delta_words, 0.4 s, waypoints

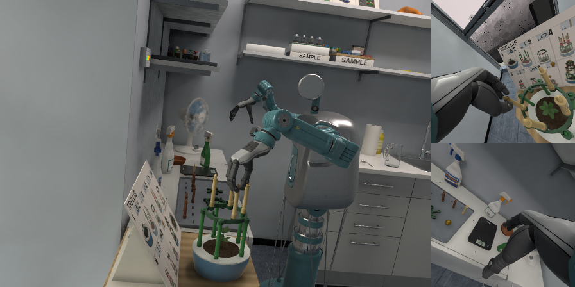R 181 260 1994, 0 100 0, -100 0 9, 96, tips 15 -12 123, 21 106 124, 4 106 125. L 104 316 967, -2 100 -1, 75 2 66, 16, tips 15 -31 124, 22 -62 125, 4 -62 125. Base. Camera 607, 2 20 98, 99 -12 0

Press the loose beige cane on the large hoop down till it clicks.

R right 0 L up 6 tipaway 0 open 1t500500500i500500500m500500500 B500500500
